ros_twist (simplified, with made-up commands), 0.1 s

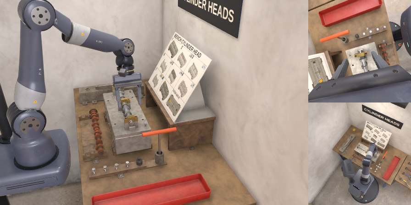R 441 63 220, 1 -29 -96, -100 -1 0, 73. Base. Camera 284 -941 793, 22 84 -49, 97 -26 -1

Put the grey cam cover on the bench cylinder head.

twist: {linear: {x: 0.000, y: -0.012, z: 0.001}, angular: {x: 0.00, y: 0.00, z: 0.00}}
gripper: {position: 0.073}
cmd_vel: {linear: {x: 0.000, y: 0.057}, angular: {z: 0.00}}
